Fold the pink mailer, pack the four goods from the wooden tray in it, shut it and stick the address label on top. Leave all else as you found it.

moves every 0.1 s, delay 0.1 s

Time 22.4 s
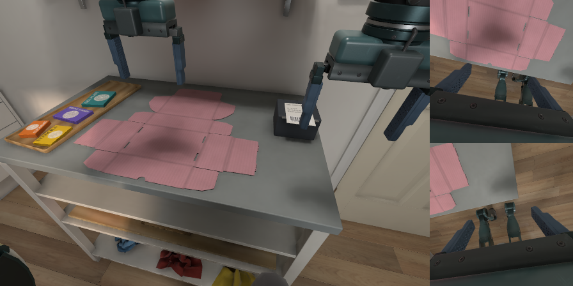C540 R548548311500600500597500476110e607507265 L467544347500600500597500476110e410501301 E514540

hold
R499500500
R497501499500501502500
R493501499499503504500
R488502498498504507500e500500500
R482502496497506510500e501500499
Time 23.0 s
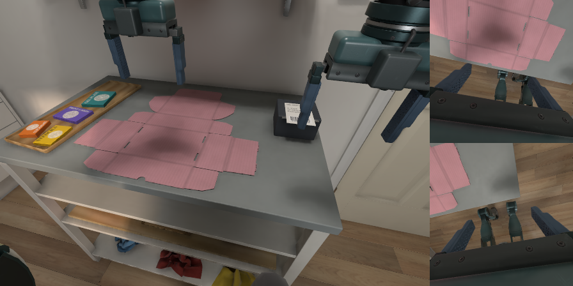C540 R546548311497600500597503475110e607507265 L467544347500600500597500476110e410501301 E514540

R478501495496509512500e502502499
R474500495495511515500e502503500
R469498494493513518500e503504500
R465495494491515520500e503504500
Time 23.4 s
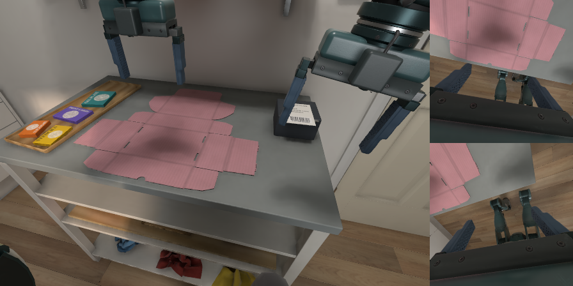C540 R537549309478597495591518462110e607507265 L467544347500600500597500476110e410501301 E514540

R462491494489518521500e502503500
R461486495486521523500e503503499
R461480497482523525500e504505499
R461475501478525526500e504505499
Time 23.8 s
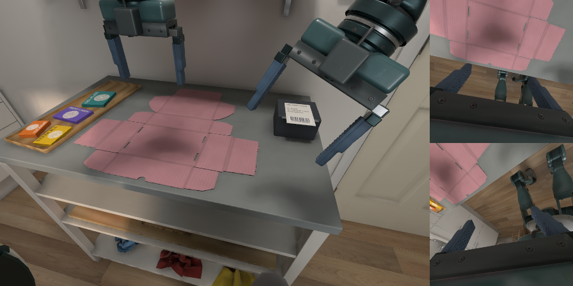C540 R520545306447584490568535435110e608509265 L467544347500600500597500476110e410501301 E514540

R463470506475527527500e504506499
R468465512471529528500e505506499
R475463519467530528500e505507499
R482462526463531529500e505507499
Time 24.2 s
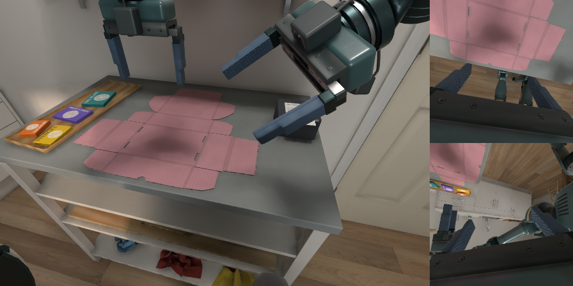C540 R505532308415552492522522405110e610511265 L467543347500600500597500476110e410501301 E514540

R491465534460532529500e505506498
R501470542457532529500e506507498
R511478548454533530500e505508499
R519488551452532530500
